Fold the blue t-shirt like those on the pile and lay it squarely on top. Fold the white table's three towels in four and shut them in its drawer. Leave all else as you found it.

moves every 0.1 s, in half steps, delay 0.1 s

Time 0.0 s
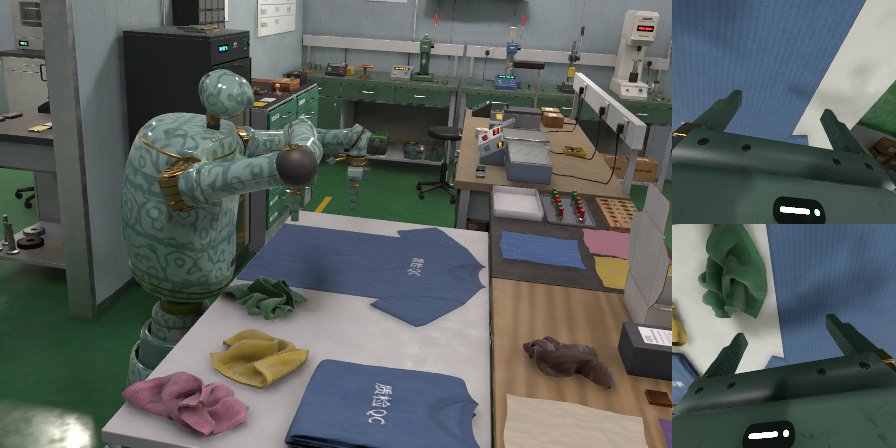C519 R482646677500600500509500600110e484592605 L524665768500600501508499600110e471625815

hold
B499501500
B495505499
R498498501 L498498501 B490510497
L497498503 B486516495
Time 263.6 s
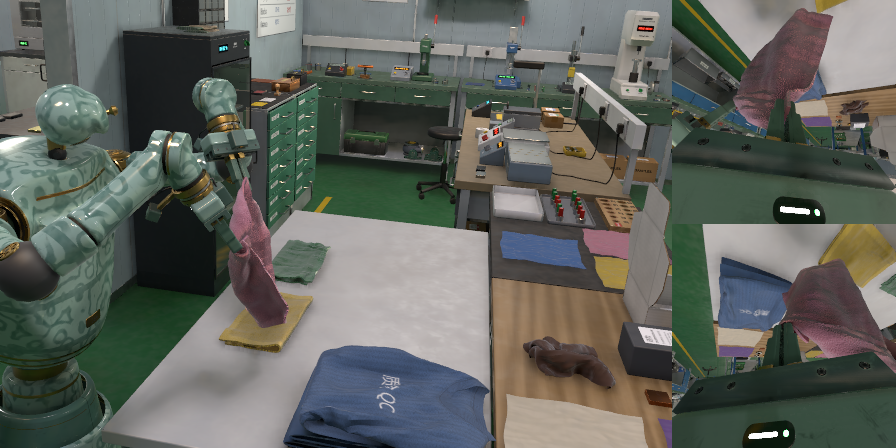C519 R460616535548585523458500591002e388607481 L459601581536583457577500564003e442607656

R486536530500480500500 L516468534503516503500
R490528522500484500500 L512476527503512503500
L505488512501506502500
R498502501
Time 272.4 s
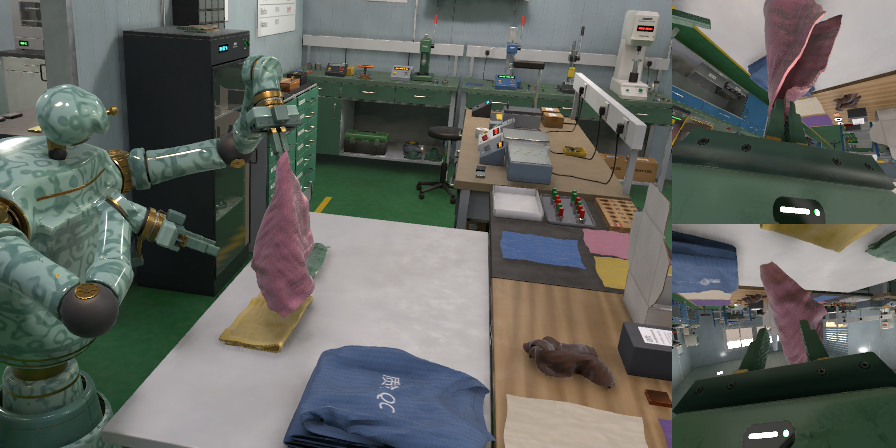C519 R442636582587542525467513593043e403631500 L477592605529585456584500555003e440601671

hold
hold
hold
hold
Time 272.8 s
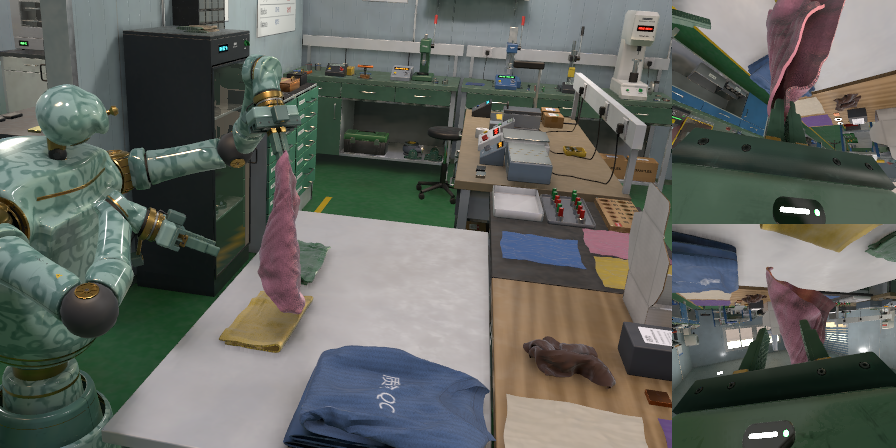C519 R442636582587542525467513593043e403631500 L477592605529585456584500555003e440601671

hold
hold
hold
hold
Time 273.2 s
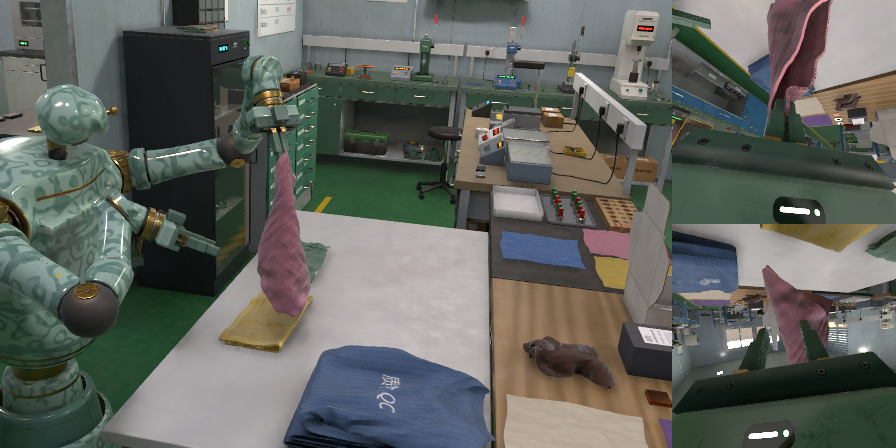C519 R442636582587542525467513593043e403631500 L477592605529585456584500555003e440601671

hold
hold
hold
hold
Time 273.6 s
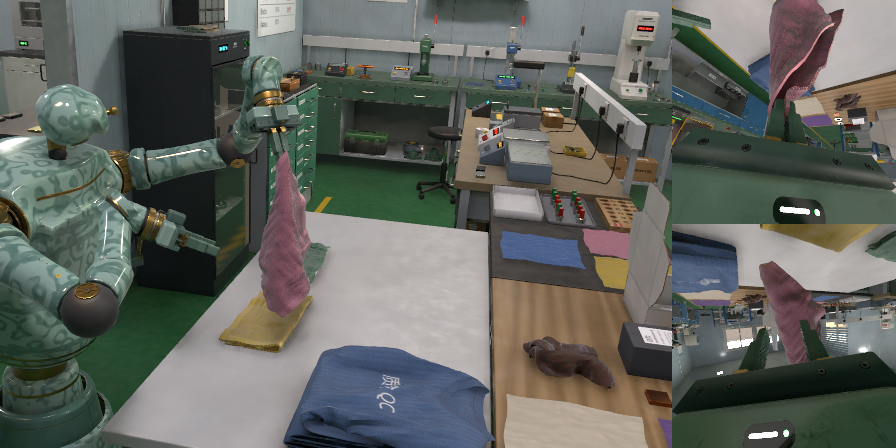C519 R442636582587542525467513593043e403631500 L477592605529585456584500555003e440601671

hold
hold
hold
hold
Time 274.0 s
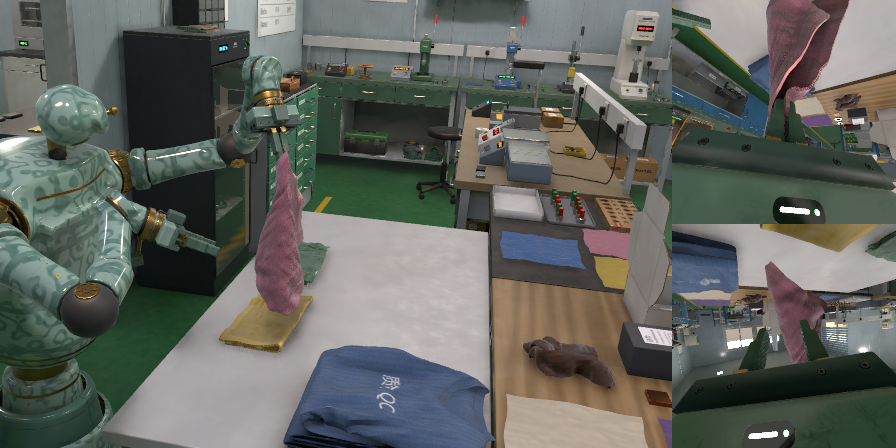C519 R442636582587542525467513593043e403631500 L477592605529585456584500555003e440601671

hold
hold
hold
hold
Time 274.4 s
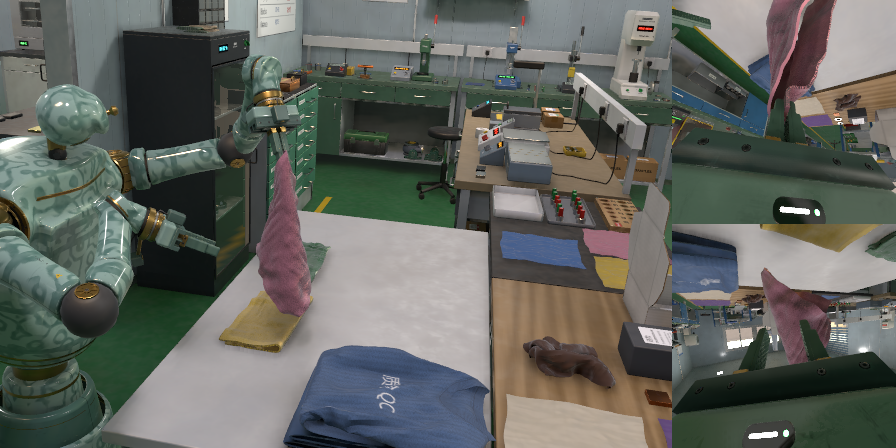C519 R442636582587542525467513593043e403631500 L477592605529585456584500555003e440601671

hold
hold
hold
hold
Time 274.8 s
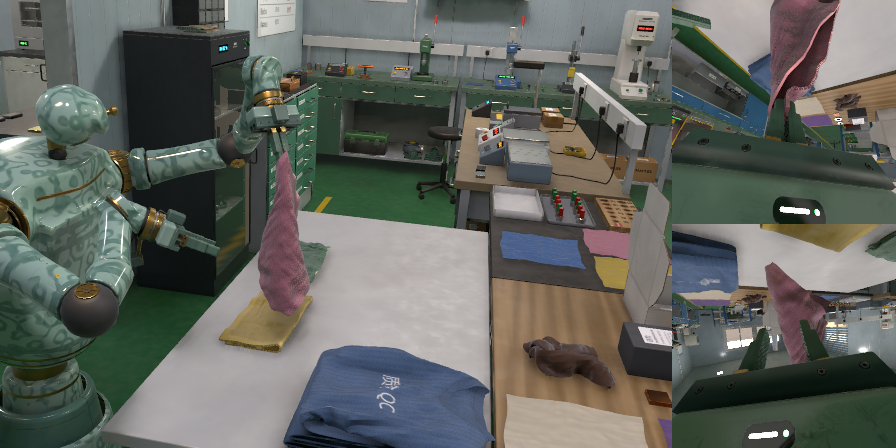C519 R442636582587542525467513593043e403631500 L477592605529585456584500555003e440601671

hold
hold
hold
hold
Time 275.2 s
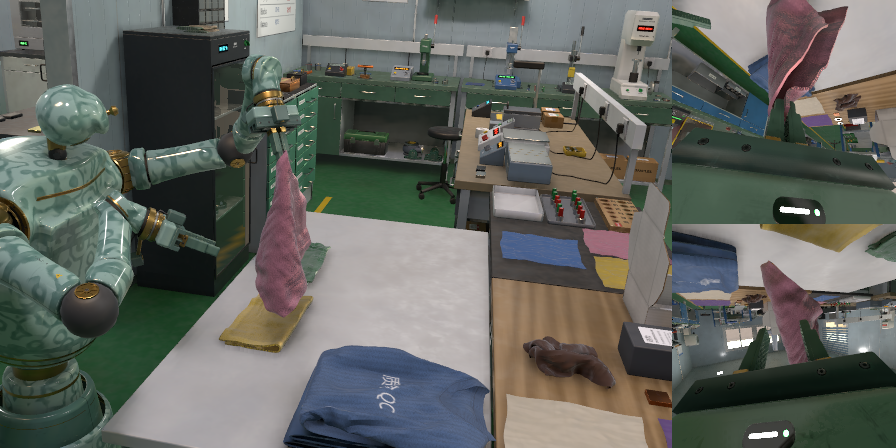C519 R442636582587542525467513593043e403631500 L477592605529585456584500555003e440601671

hold
hold
hold
hold
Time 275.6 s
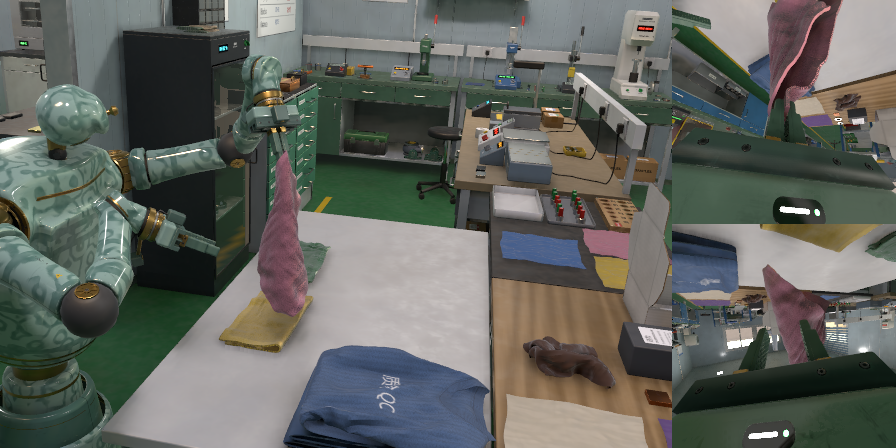C519 R442636582587542525467513593043e403631500 L477592605529585456584500555003e440601671

hold
hold
hold
hold
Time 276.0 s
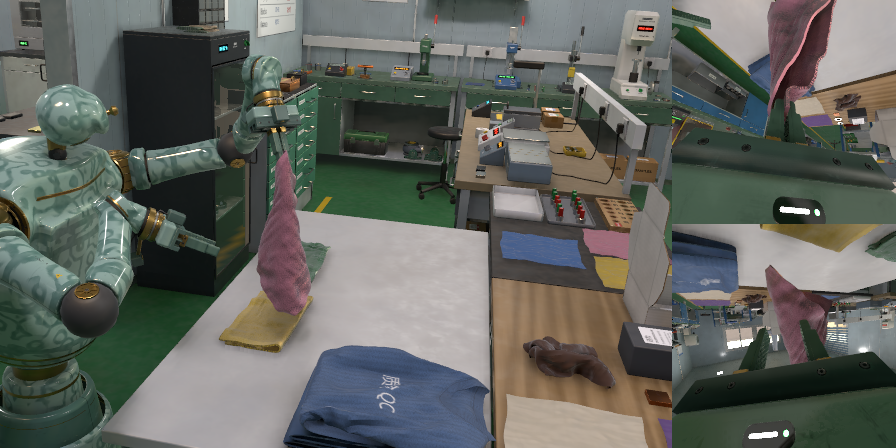C519 R442636582587542525467513593043e403631500 L477592605529585456584500555003e440601671

hold
hold
hold
hold
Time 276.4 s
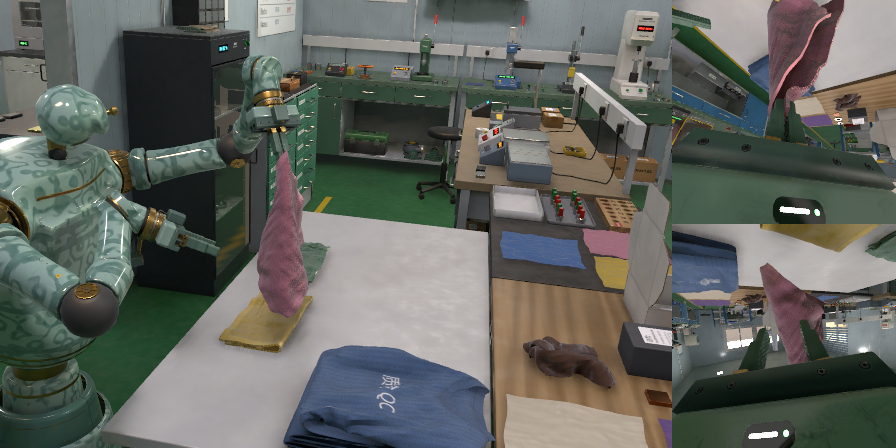C519 R442636582587542525467513593043e403631500 L477592605529585456584500555003e440601671

hold
hold
hold
hold
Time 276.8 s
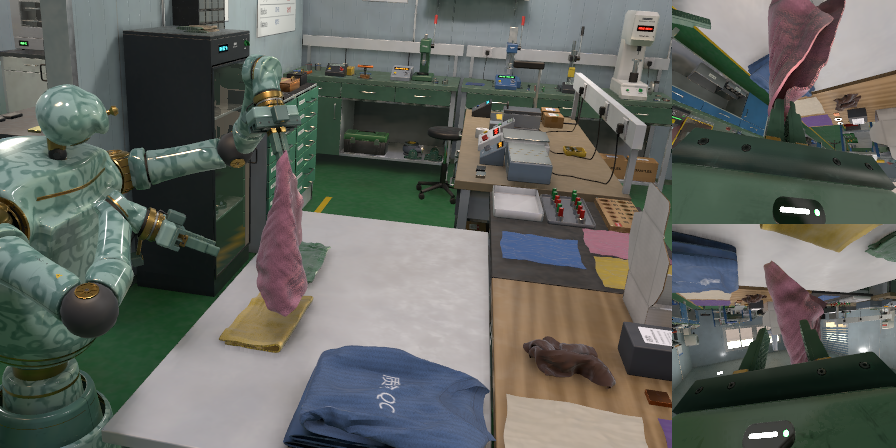C519 R442636582587542525467513593043e403631500 L477592605529585456584500555003e440601671

hold
hold
hold
hold
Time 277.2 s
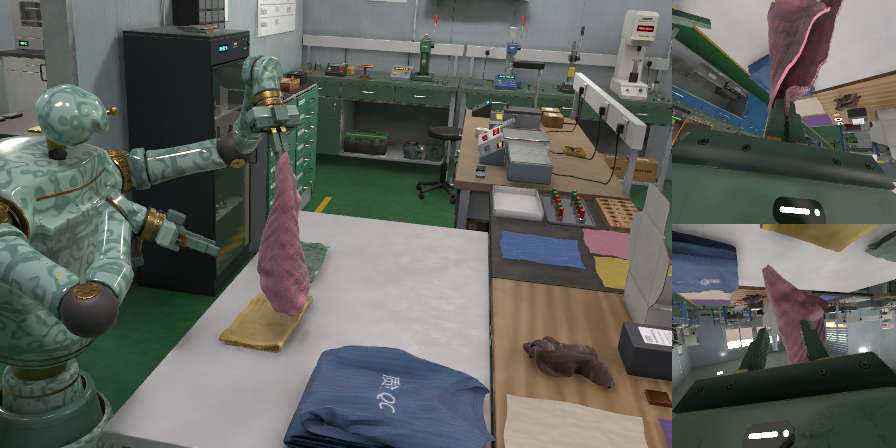C519 R442636582587542525467513593043e403631500 L477592605529585456584500555003e440601671

hold
hold
hold
hold
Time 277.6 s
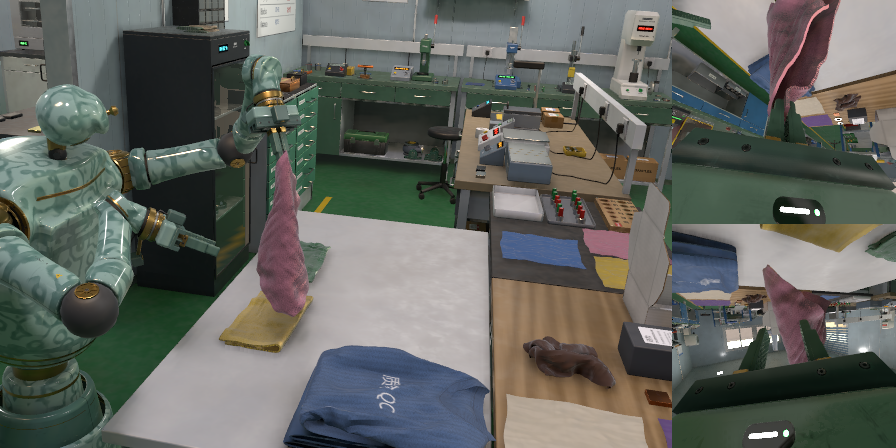C519 R442636582587542525467513593043e403631500 L477592605529585456584500555003e440601671

hold
hold
hold
hold
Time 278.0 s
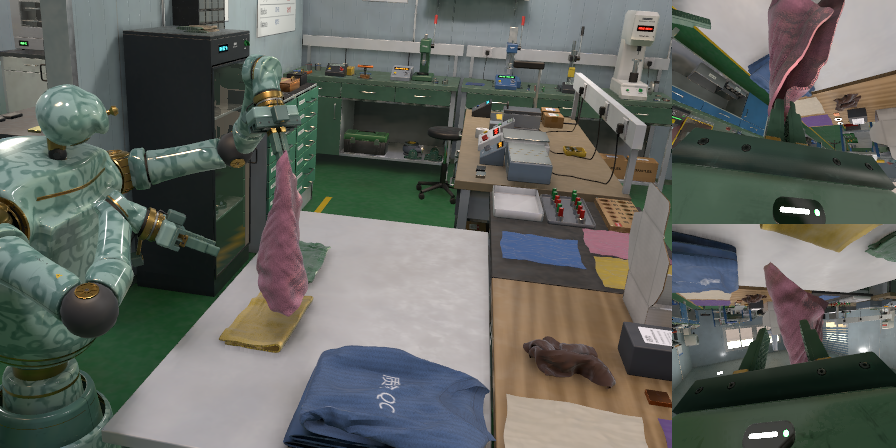C519 R442636582587542525467513593043e403631500 L477592605529585456584500555003e440601671

hold
hold
hold
hold
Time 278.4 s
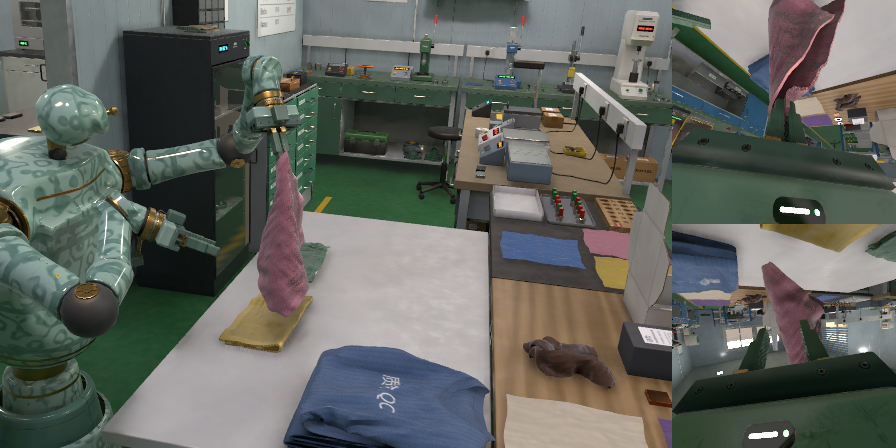C519 R442636582587542525467513593043e403631500 L477592605529585456584500555003e440601671

hold
hold
hold
hold
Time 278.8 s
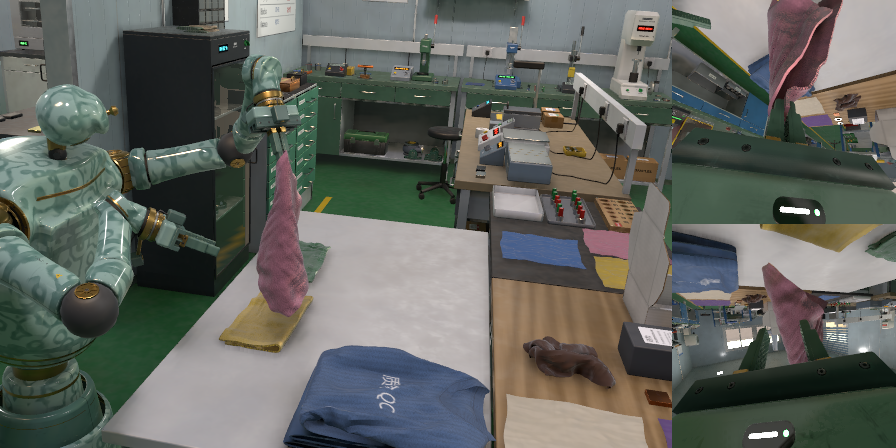C519 R442636582587542525467513593043e403631500 L477592605529585456584500555003e440601671

hold
hold
hold
hold
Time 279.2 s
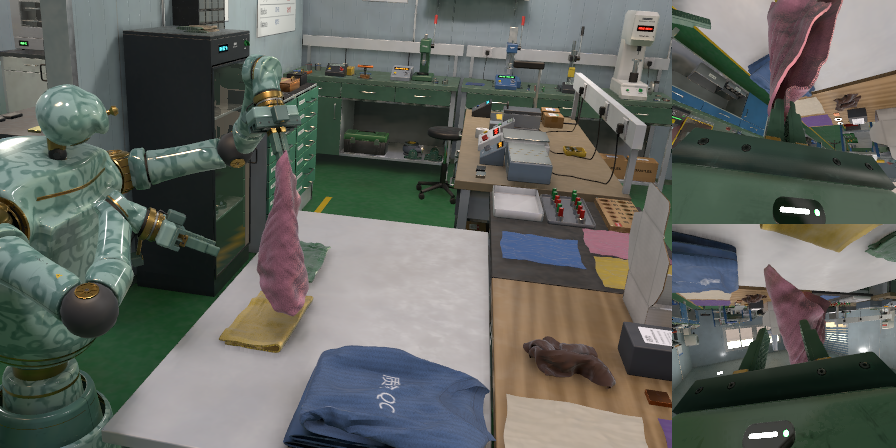C519 R442636582587542525467513593043e403631500 L477592605529585456584500555003e440601671

hold
hold
hold
hold
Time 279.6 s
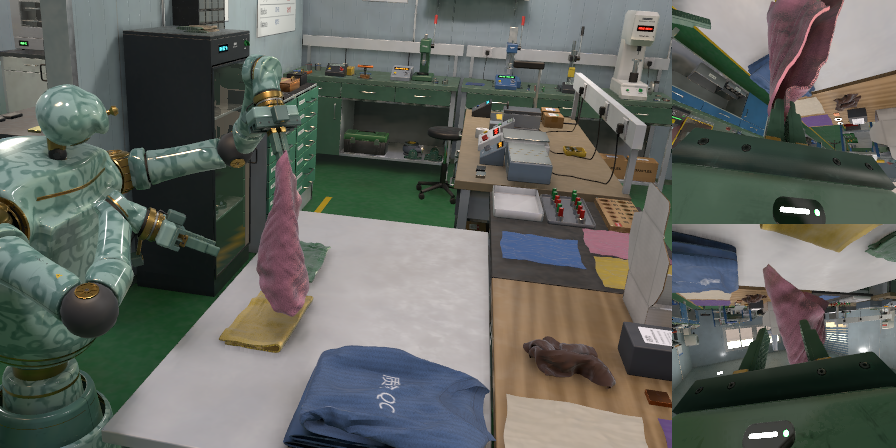C519 R442636582587542525467513593043e403631500 L477592605529585456584500555003e440601671

hold
hold
hold
hold
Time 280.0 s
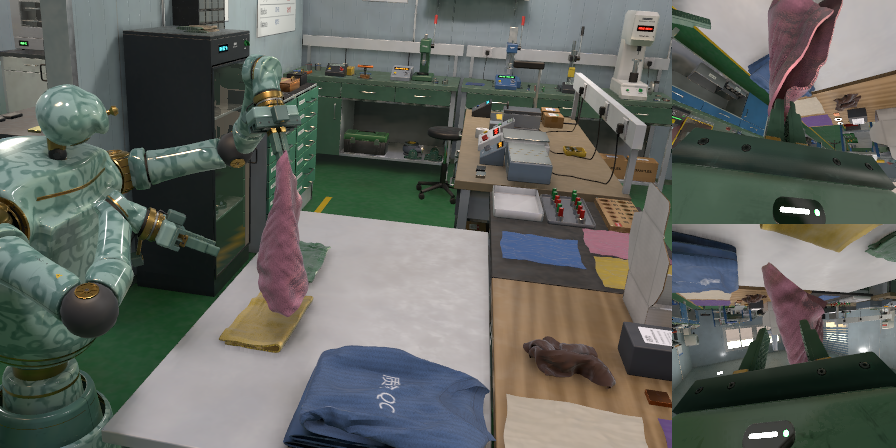C519 R442636582587542525467513593043e403631500 L477592605529585456584500555003e440601671

hold
hold
hold
hold
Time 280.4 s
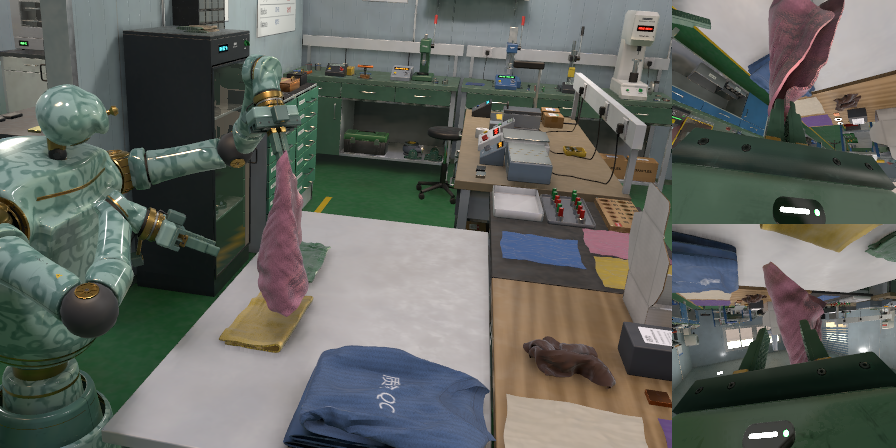C519 R442636582587542525467513593043e403631500 L477592605529585456584500555003e440601671

hold
hold
hold
hold
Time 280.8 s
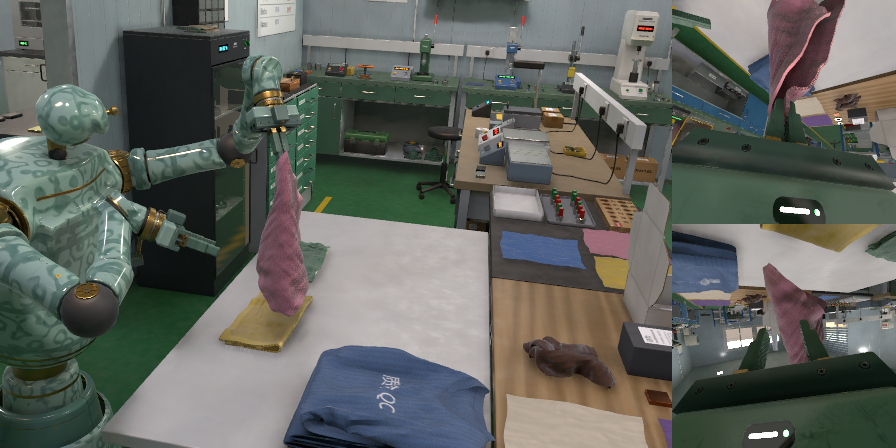C519 R442636582587542525467513593043e403631500 L477592605529585456584500555003e440601671

hold
hold
hold
hold
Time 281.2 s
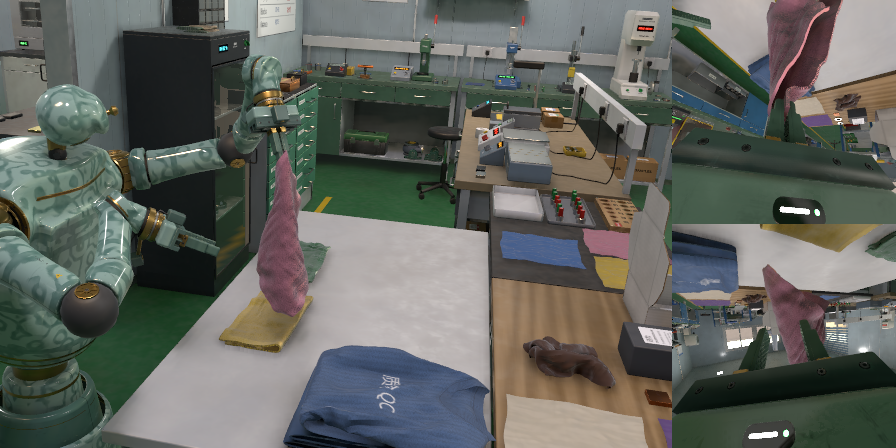C519 R442636582587542525467513593043e403631500 L477592605529585456584500555003e440601671

hold
hold
hold
hold
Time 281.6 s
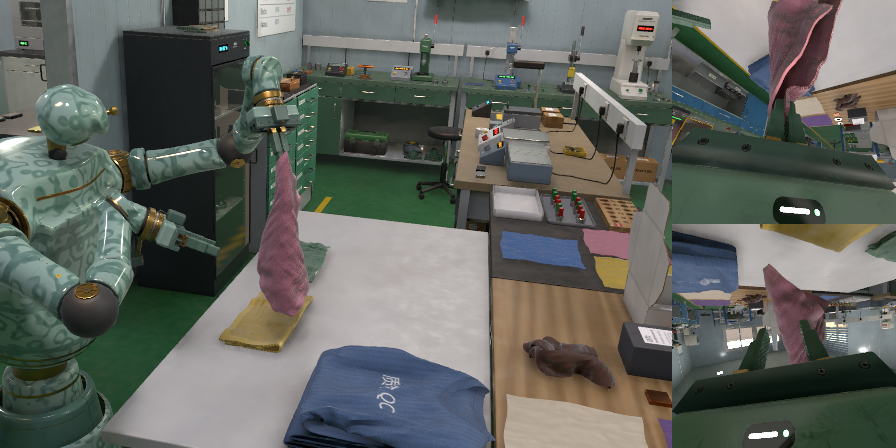C519 R442636582587542525467513593043e403631500 L477592605529585456584500555003e440601671

hold
hold
R497500500500498500500 L500500503509510495500
R497502500 L501500507519520489500e496478498
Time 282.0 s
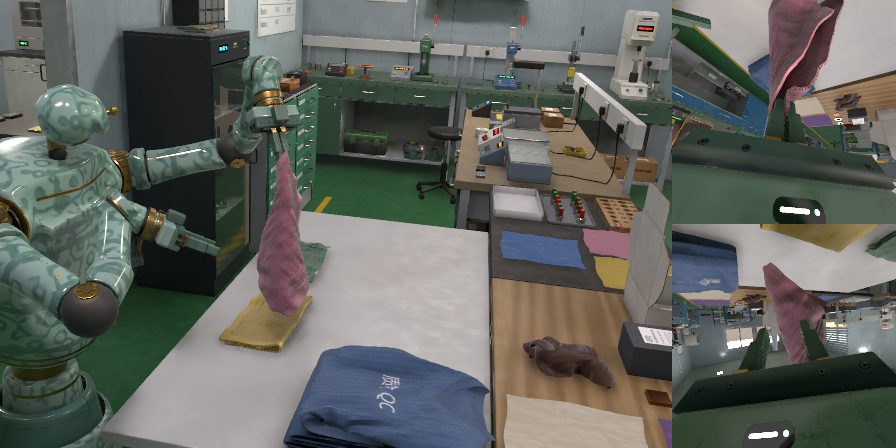C519 R442636582587542525467513593043e403631500 L477592605529585456584500555003e440601671

R497502500503496500500 L501500507524524488500
R497502503 L502498509524522488500e491468502
R497502503503496500500 L502498509524522488500e490466503
R497502503 L502498509524522488500e490468503
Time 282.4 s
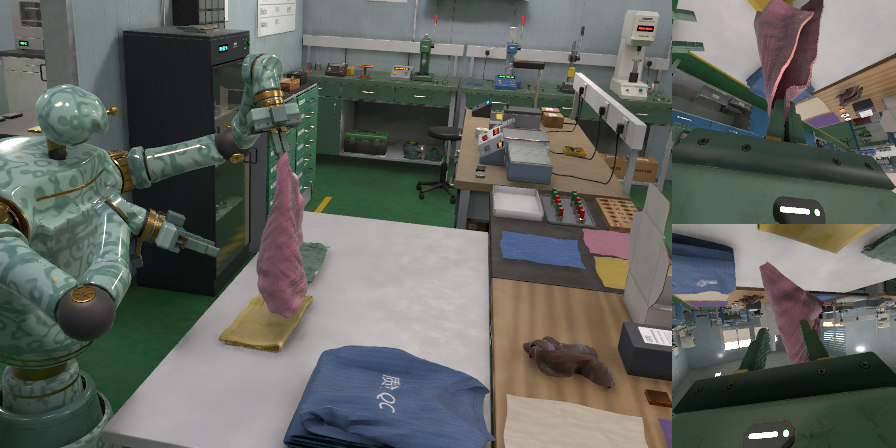C519 R442636582586542527465512593043e402632498 L478593606530589465590486541003e439596671

R496502501501498502500 L502500509524522488500e495478497
R497502500503496503500 L504500507524522488500e492476499
R498502501 L504498507525522487500e490478501
R496502501503496500500 L502496509525522487500e490478501
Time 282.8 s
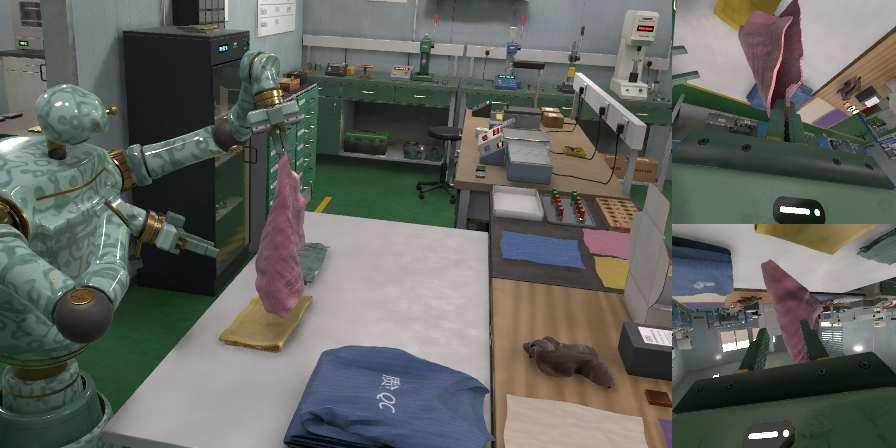C519 R442637582585543530463510592043e401633497 L479593608533591475593472522003e437591671

L502498509524524488500e493482498
R498502501503498500500 L504498507524524488500e491482502
R497502503503498500500 L504498507524522488500
R496502501501496502500 L504496507524522488500
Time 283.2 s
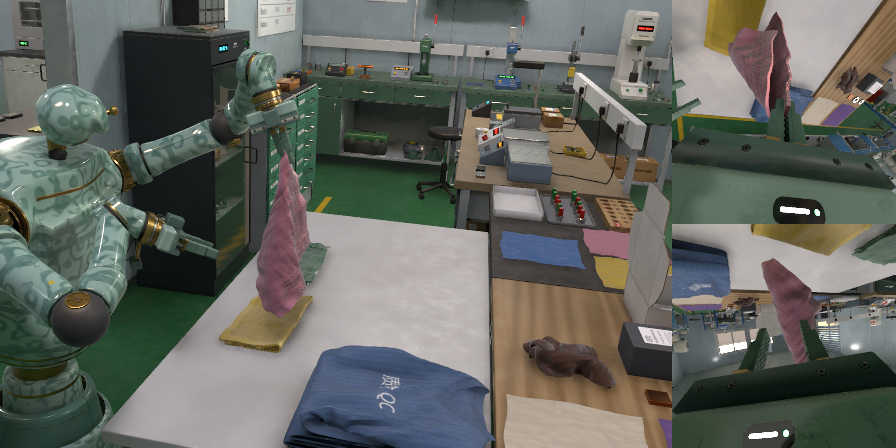C519 R441638583584543533461508592043e400634496 L480593610539591487592461498003e435585670

R497502500501496502500 L504498507524522488500e494488500
R498502501503496500500 L505498509524522488500
R497502503 L505498512525522492500
R497502503503498500500 L506500510527520495500e494482490
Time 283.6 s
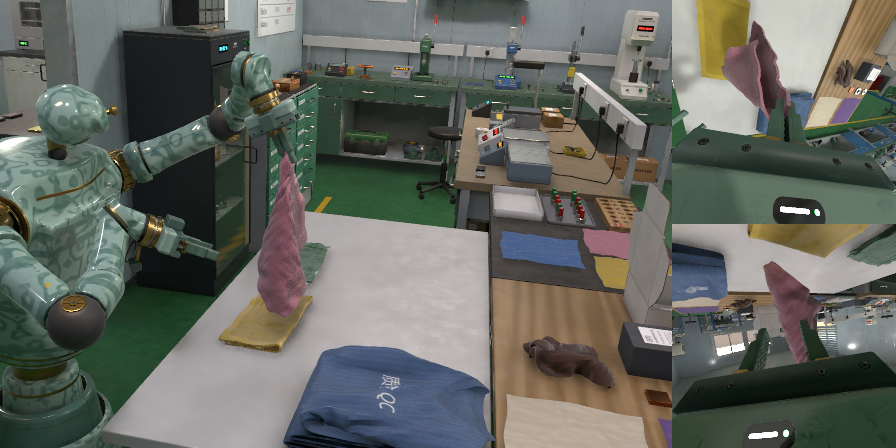C519 R441638583583543535458507591043e399635495 L481592612544589495587455480003e434584670

R497502503501496502500 L506500510529518497500e489474491
R497502503501496502500 L505500509530518498500e488474489
R497502503503496500500 L503500510528518500500e488478492
R497502503 L506500510527518498500e491480489
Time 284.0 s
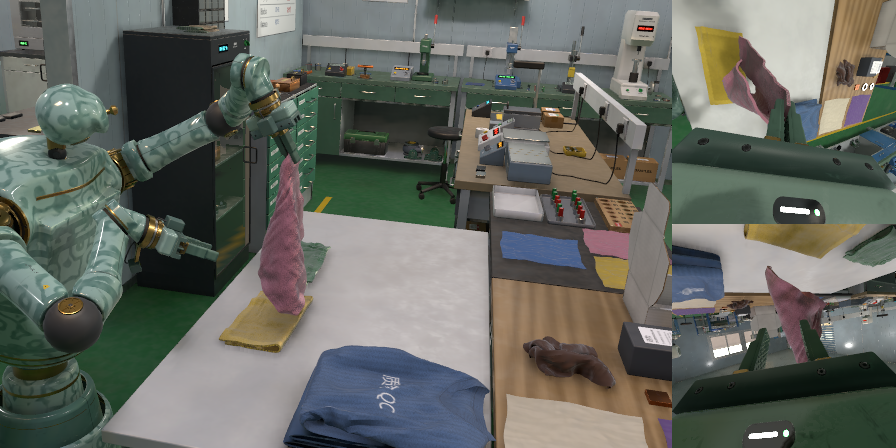C519 R440639583582543537456506590043e398636494 L483592614547588507582460459003e433580668

R498502504501498502500 L507498512527518498500e491480489
R498502504501496502500 L506498510530520498500e491484489
R497502503503496500500 L506498510530520498500e492486491
R497502503503498500500 L506500510530518498500e492488494
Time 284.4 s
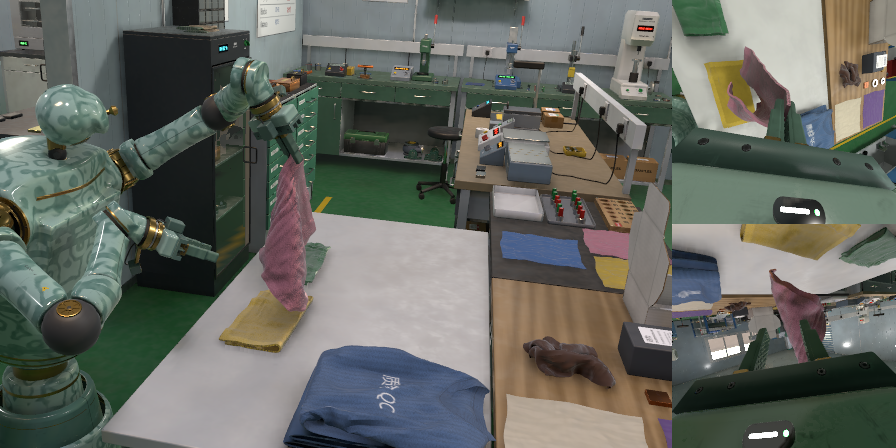C519 R440640584581543540454504589043e397637493 L484593616549585518575469441003e431576666

R497502503501498502500 L506498510529518497500e496492493
R497502503501496502500 L506498510527518498500e498494491
R497502503503496500500 L509498511528518500500e495492494
R497502503503498500500 L508498509530518498500e496494495
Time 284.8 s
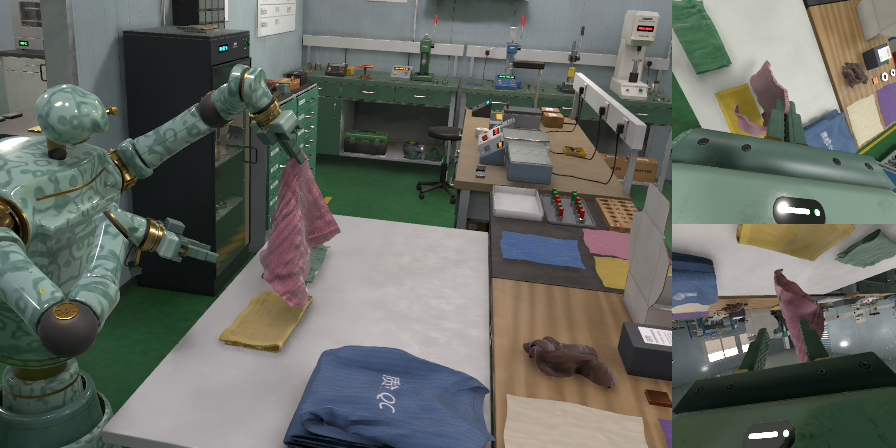C519 R440640585580543542452502588043e396637492 L486593618554579529566482427003e430574665

R497502503503498500500 L506498510530520498500e499496496
R497502503501496502500 L506496510527518498500e497496500
L505498506516512500500e497496500
L501498502
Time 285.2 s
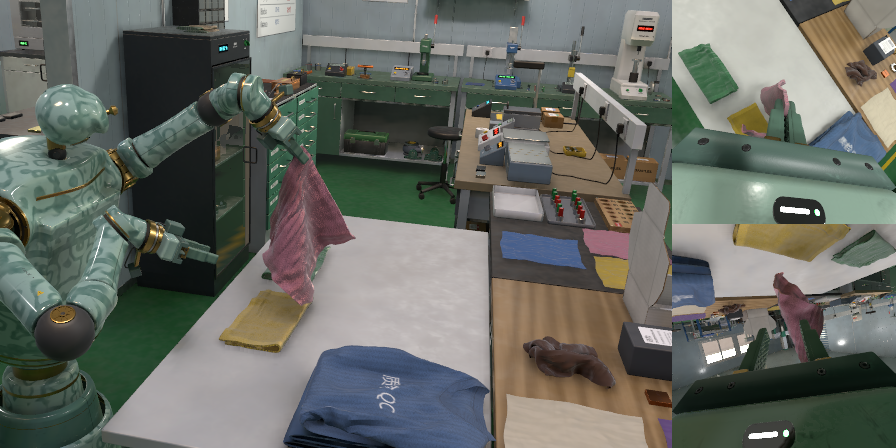C519 R440641585579542545450500587043e395638492 L488592620559572538556498417003e429573664

hold
hold
hold
hold
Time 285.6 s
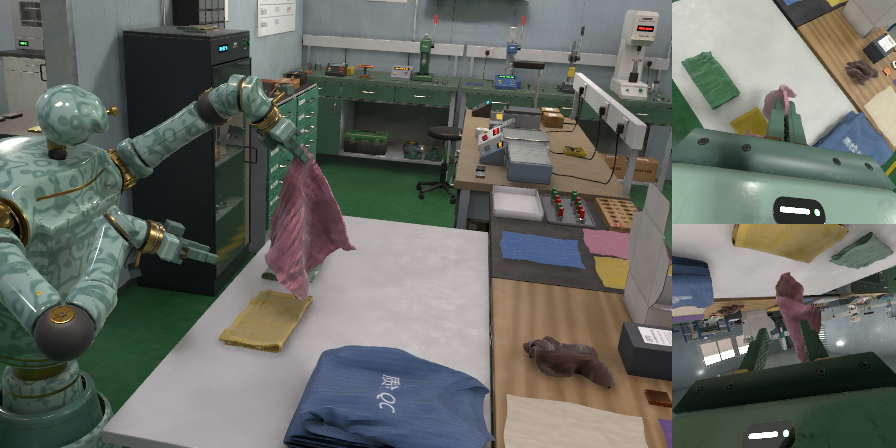C519 R439641585578543545450500587043e395638491 L488592621559571538554500416003e429573664

hold
L497498500502500499500
hold
hold
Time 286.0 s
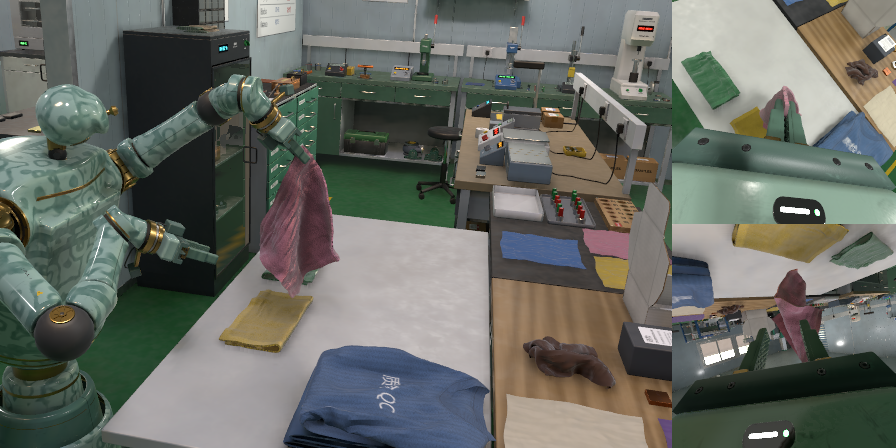C519 R439641585578543545450500587043e395638491 L488592621560570538554500416003e428572664

hold
hold
hold
hold
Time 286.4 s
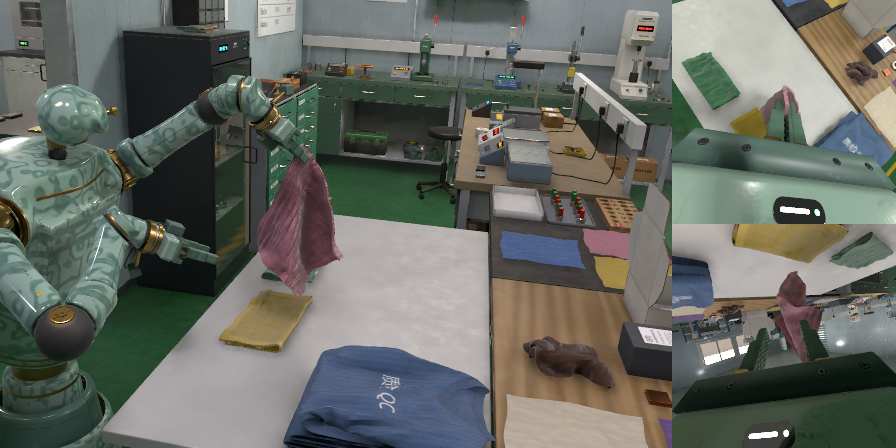C519 R439641585578543545450500587043e395638491 L488592621560570538554500416003e428572664

hold
hold
hold
hold
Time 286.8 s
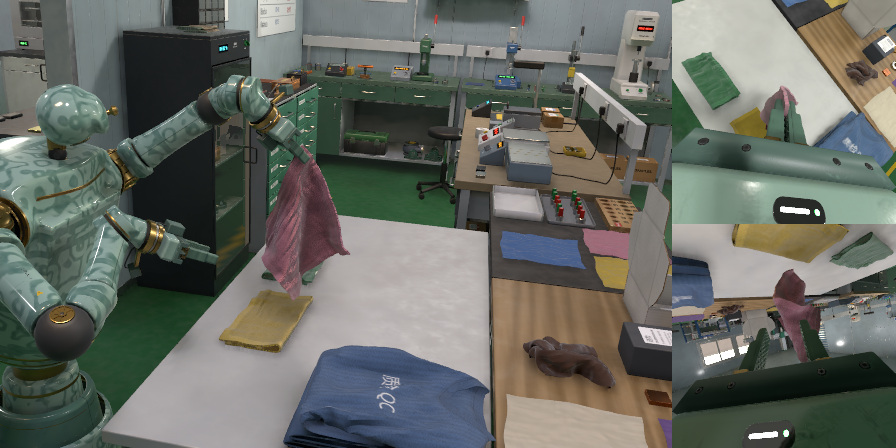C519 R439641585578543545450500587043e395638491 L488592621560570538554500416003e428572664

hold
hold
hold
hold
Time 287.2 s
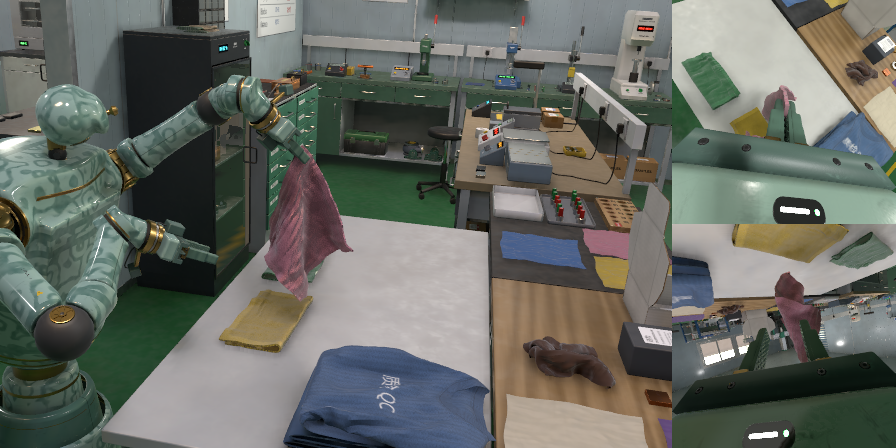C519 R439641585578543545450500587043e395638491 L488592621560570538554500416003e428572664

hold
hold
hold
hold
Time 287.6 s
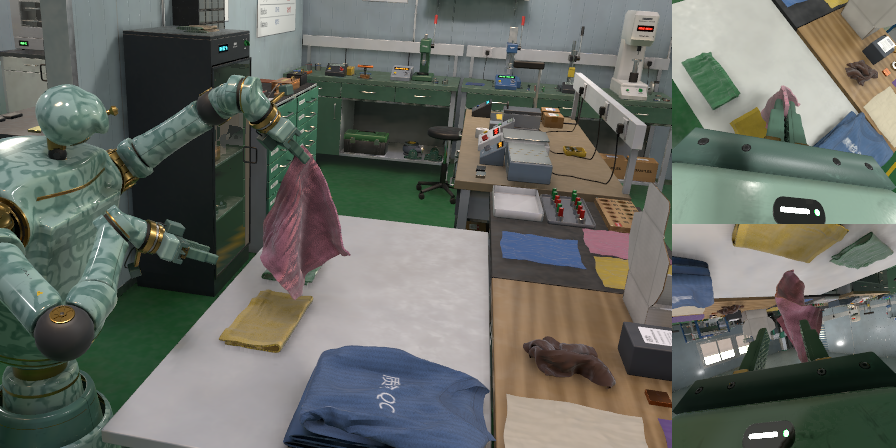C519 R439641585578543545450500587043e395638491 L488592621560570538554500416003e428572664

hold
hold
hold
hold
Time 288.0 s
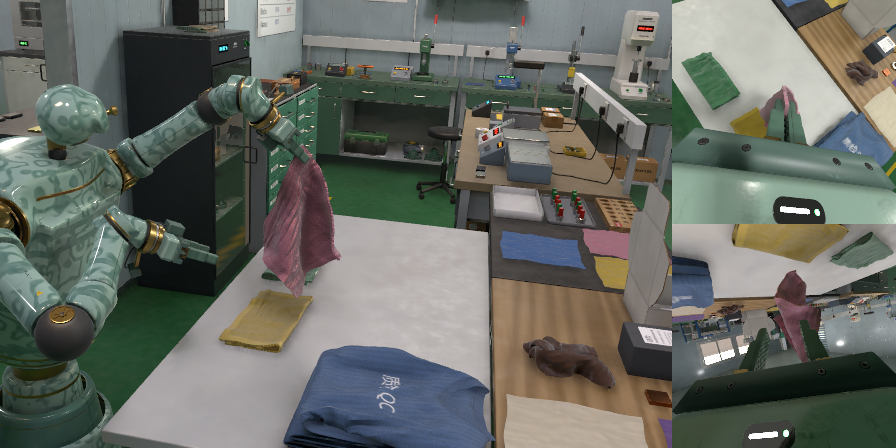C519 R439641585578543545450500587043e395638491 L488592621560570538554500416003e428572664

hold
hold
hold
hold
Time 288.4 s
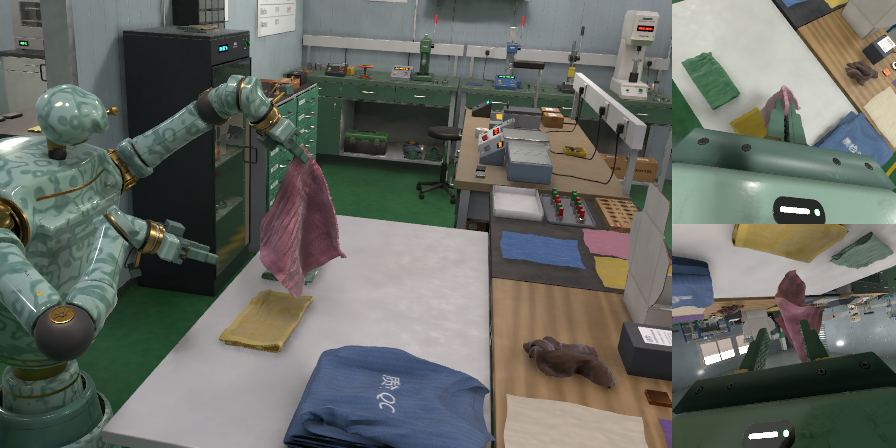C519 R439641585578543545450500587043e395638491 L488592621560570538554500416003e428572664

hold
hold
hold
hold
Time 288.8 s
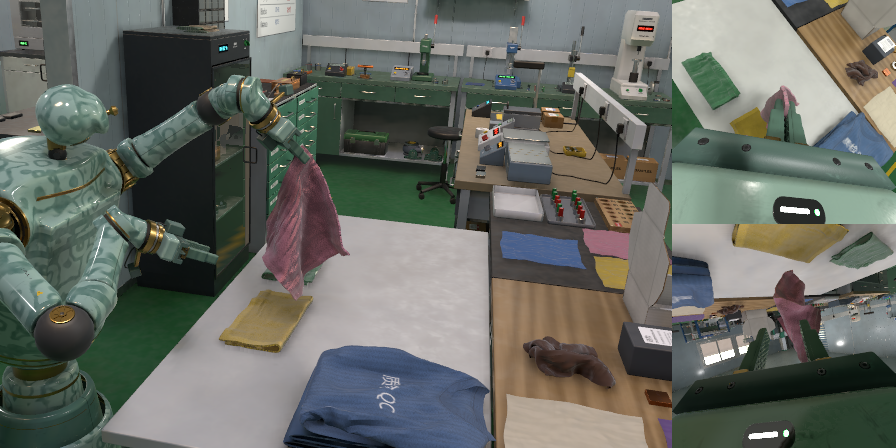C519 R439641585578543545450500587043e395638491 L488592621560570538554500416003e428572664

hold
hold
hold
hold
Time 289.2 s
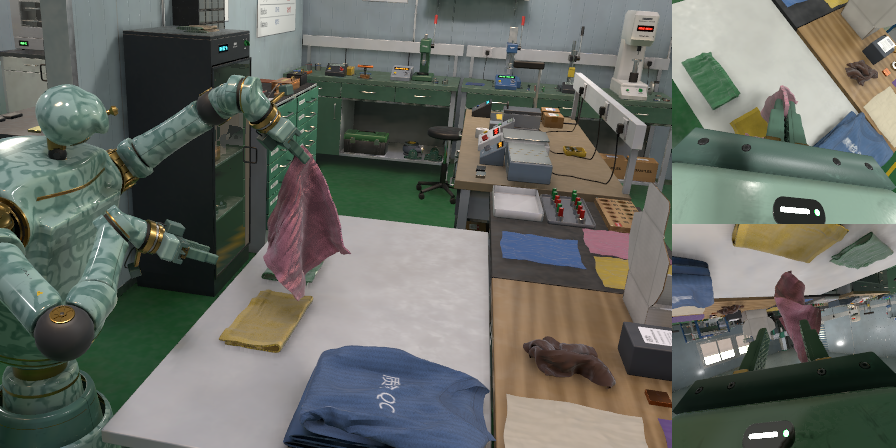C519 R439641585578543545450500587043e395638491 L488592621560570538554500416003e428572664

hold
hold
hold
hold
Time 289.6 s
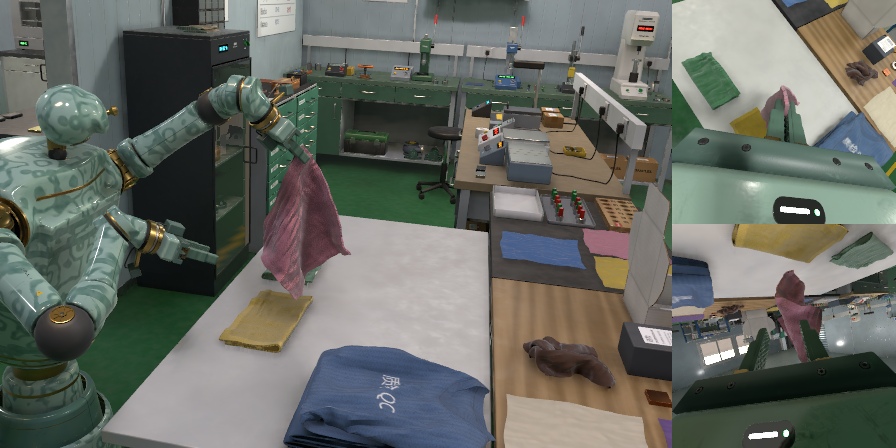C519 R439641585578543545450500587043e395638491 L488592621560570538554500416003e428572664

hold
hold
hold
hold
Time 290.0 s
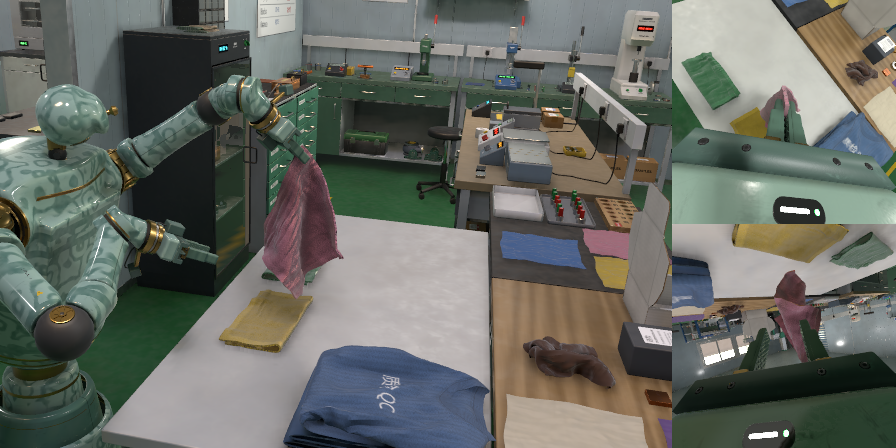C519 R439641585578543545450500587043e395638491 L488592621560570538554500416003e428572664

hold
hold
hold
hold
